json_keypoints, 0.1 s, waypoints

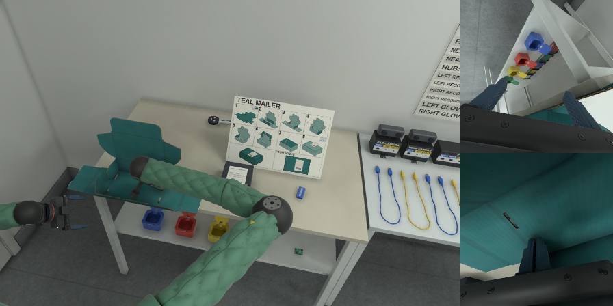R 770 -86 818, 40 -10 -91, 22 97 -1, 2. L 619 182 768, 62 -48 -63, 79 37 49, 100. Base. Camera -78 -495 1891, 72 11 -69, 20 -98 5
{"right": {"points": [722.7, -74.2, 927.2, 767.7, -96.6, 817.7, 772.6, -75.1, 817.5]}, "left": {"points": [544.6, 239.7, 843.1, 666.0, 204.7, 797.7, 571.3, 160.0, 738.5]}, "base": [0.0, 0.0, 0.000]}

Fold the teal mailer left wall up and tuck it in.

{"right": {"points": [728.0, -76.8, 910.9, 769.1, -97.3, 799.6, 773.3, -77.7, 799.3]}, "left": {"points": [565.7, 229.0, 856.0, 688.1, 195.3, 812.2, 594.7, 148.6, 752.5]}, "base": [-0.2, 0.0, 0.001]}
